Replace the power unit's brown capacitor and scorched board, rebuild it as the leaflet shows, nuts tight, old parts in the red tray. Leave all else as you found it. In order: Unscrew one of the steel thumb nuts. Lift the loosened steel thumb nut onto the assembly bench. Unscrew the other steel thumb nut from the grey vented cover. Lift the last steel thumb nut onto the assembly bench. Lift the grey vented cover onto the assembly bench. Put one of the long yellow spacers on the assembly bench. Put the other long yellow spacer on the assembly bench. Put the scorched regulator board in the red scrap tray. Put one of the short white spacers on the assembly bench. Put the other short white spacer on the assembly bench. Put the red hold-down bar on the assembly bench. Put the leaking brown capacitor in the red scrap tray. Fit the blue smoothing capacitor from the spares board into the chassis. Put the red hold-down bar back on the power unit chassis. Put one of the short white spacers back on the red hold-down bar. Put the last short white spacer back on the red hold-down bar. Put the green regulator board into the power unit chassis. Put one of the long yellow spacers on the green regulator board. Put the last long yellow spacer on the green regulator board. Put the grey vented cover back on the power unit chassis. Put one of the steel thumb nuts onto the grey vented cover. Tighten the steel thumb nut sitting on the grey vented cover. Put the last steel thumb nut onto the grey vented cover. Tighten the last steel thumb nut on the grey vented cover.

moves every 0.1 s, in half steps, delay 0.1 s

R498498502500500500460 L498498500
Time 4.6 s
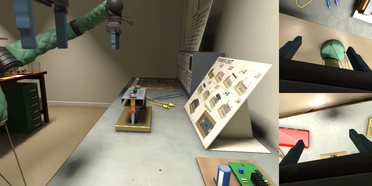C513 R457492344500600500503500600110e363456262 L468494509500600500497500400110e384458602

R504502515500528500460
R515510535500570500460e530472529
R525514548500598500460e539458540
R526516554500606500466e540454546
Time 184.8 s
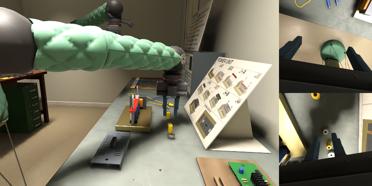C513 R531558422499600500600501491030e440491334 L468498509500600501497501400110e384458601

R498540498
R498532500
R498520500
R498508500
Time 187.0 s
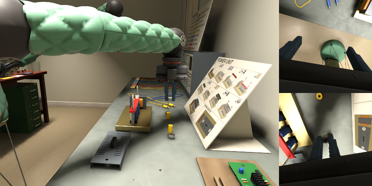C513 R530538422500600500600500491015e438481333 L468498509500600501497501400110e384458602

R423436474e474474454
R409460470500500502500e474488446
R399480469e470490441
R399492469
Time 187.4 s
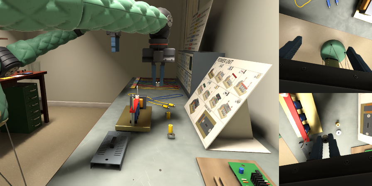C513 R512524417501600500600499491015e429471318 L468497508500600501497501400110e384458601

R413498475
R428500479
R459500488
hold
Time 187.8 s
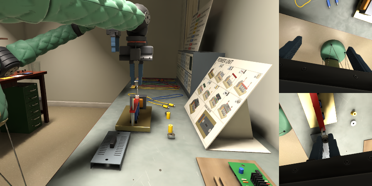C513 R497523413500600500600500491015e424471309 L468497509500600501497501400110e384458602

hold
hold
R496498497
hold
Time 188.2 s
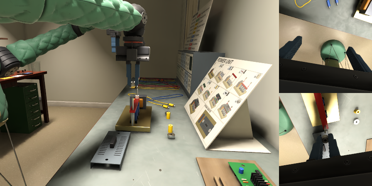C513 R495524412500600500600500491015e423471308 L468498509500600501497501400110e384458602

R496504497
R498516498
R498526498
R498530500
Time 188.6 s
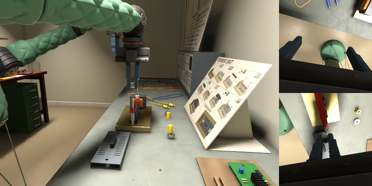C513 R495525412500600500600500491015e423472307 L468498509500600501497501400110e384458602

R498530500
R498528498
R496520497
R496514497
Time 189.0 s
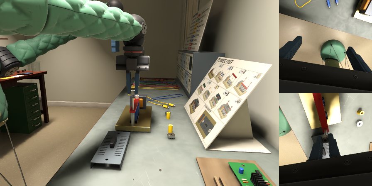C513 R495532412500600500600500491015e424475307 L468498509500600501497501400110e384458602

R498510498
R498510498e507508507
R498506500
hold
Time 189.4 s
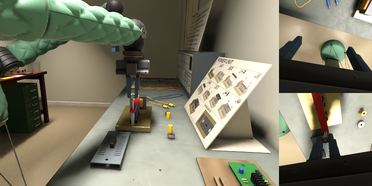C513 R495535412500600500600500491015e424476307 L468498509500600501497501400110e384458602

hold
hold
R498514498
R498530498
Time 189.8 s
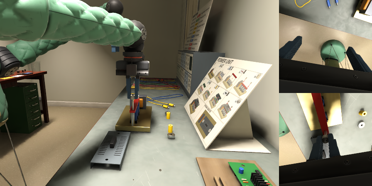C513 R495537412500600500600500491015e425476307 L468498509500600501497501400110e384458602

R498540498
R498534498
R496526497
R496518497
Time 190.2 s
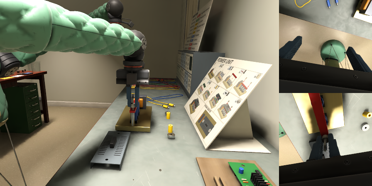C513 R495544412500600500600500491015e425480307 L468498509500600501497501400110e384458602

hold
hold
R498500500
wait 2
R498498498
R498498498502500500515
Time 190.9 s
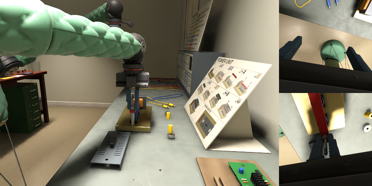C513 R495546412500600500600500491015e426481306 L468498509500600501497501400110e384458602

hold
hold
hold
hold
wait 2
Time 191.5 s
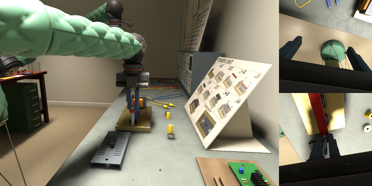C513 R495546412500600500600500491021e425481306 L468498509500600501497501400110e384458602

hold
hold
hold
R498472500
R498446498e501480510
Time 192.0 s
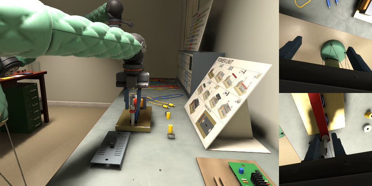C513 R495545412500600500600501491030e425481306 L468498509500600501497501400110e384458602

R498422498e498470512
R501412496e498468514
R515412482e498472512
R532422462
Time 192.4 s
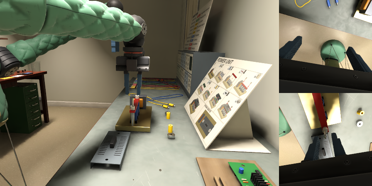C513 R496529411500600500600500491030e424474307 L468498509500600501497501400110e384458602

R552450439
R566480425
R571496417
R573498420
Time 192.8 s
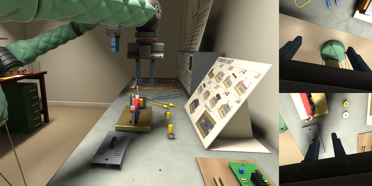C513 R507521399499600501600501491030e422472305 L468498508500600501497501400110e384458601

R573498420e511514510
R571496419
R571496419
R570498421
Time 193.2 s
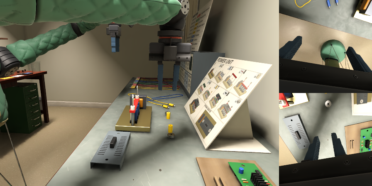C513 R523521382499600501600501491030e422474304 L468498509500600501497501400110e384458602

R571498419
R571498419
R570498421
R570496421498498498500
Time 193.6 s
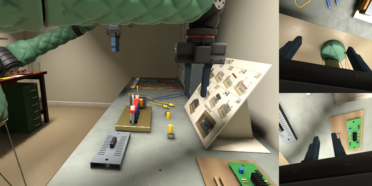C513 R539521365499600501600501491030e425477307 L468498509500600501497501400110e384458602

R570496421
R570500421
R570514421
R565530429
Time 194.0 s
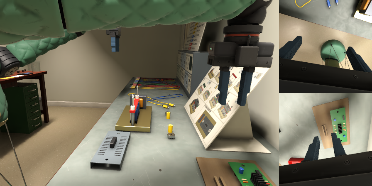C513 R554522349499600500600501492030e431480316 L468498509500600501497501400110e384458602

R551556441
R535578457
R518594472
R506596489
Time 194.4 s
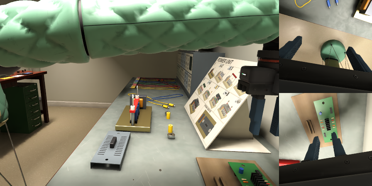C513 R565535337499600500600501492030e437488327 L468498509500600501497501400110e384458602

R499580494
R496554497
R496524501
hold
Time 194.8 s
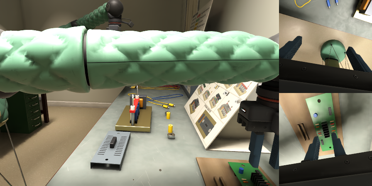C513 R566550336500600500600500492030e438496326 L468498508500600501497501400110e384458602

hold
hold
R498514500
R498532500
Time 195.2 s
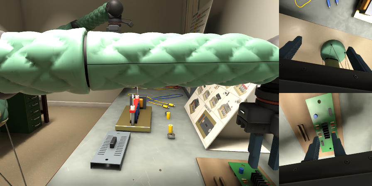C513 R566551337500600500600500492030e438497326 L468498509500600501497501400110e384458602

R498542500
R498538500
R496528501
R494520499
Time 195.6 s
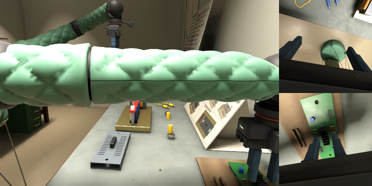C513 R566559337500600500600500492030e439501326 L468498509500600501497501400110e384458602

R494508497
hold
R496496499500500500470
hold
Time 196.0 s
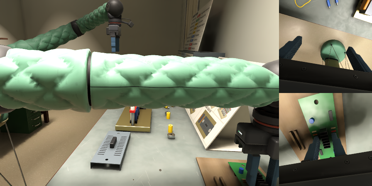C513 R566562337500600500600500492030e439502326 L468498509500600501497501400110e384458602

hold
R494498499
hold
hold
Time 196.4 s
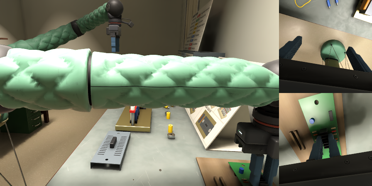C513 R566562337500600500600500492015e439502326 L468498509500600501497501400110e384458602

hold
hold
hold
R494500499
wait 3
R496478497
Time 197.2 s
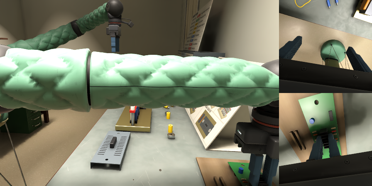C513 R566562337500600500600500492015e439502326 L468498509500600501497501400110e384458602

R496452497
R494416499
R492392503
R486380512e510452544
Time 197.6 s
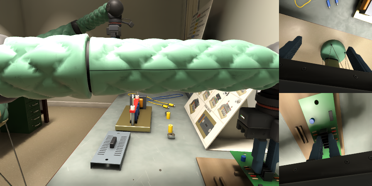C513 R566550337500600500600500492015e439498326 L468498509500600501497501400110e384458602

R478390523e505452535
R464408541
R450426561
R440454576
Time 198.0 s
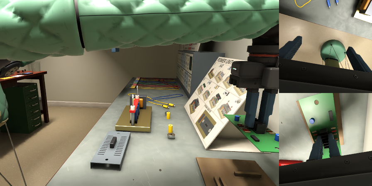C513 R559527346500600499600500492015e434483322 L468498509500600501497501400110e384458602

R433476587
R428492590
R428496592
R430498591
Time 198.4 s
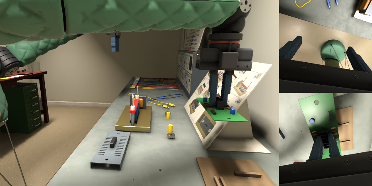C513 R547524362500600499600500492015e430479315 L468498509500600501497501400110e384458602

R430500593
R430500591e501496506
R430498593
R430498593
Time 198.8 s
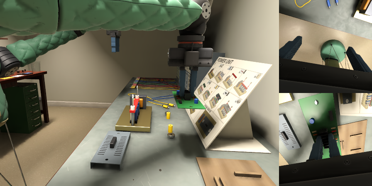C513 R533524382500600499600500492015e427477311 L468498509500600501497501400110e384458602

R427498594
R430498591
R430498591
R430500591502502500500e514492530
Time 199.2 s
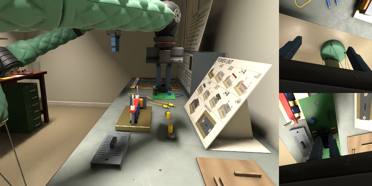C513 R518524402500600499600500492015e427475312 L468498509500600501497501400110e384458602

R430498591
R428498590
R430500589
R445506571
